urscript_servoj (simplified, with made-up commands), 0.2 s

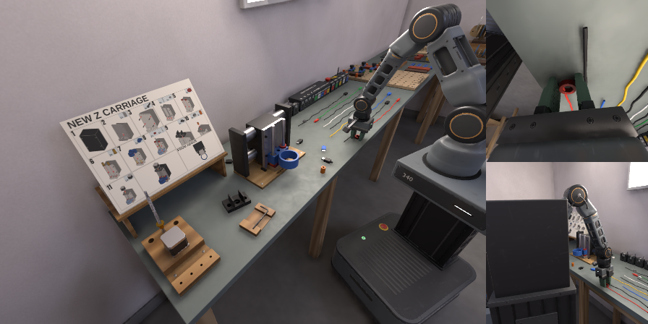R joints 87 35 122 -21 21 93, 53 -381 15, -13 -5 -99, 34 -94 1, 28. Torso joints 479. Base. Camera 921 276 637, -29 -74 -61, -90 42 -8
servoj([1.5236, 0.6146, 2.1369, -0.3728, 0.3666, 1.6170])
rq_move(180)
set_torso([0.479])
set_base([0.000, 0.000, 0.0000])

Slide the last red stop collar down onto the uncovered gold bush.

servoj([1.5090, 0.5348, 2.1526, -0.3206, 0.4228, 1.5317])
rq_move(187)
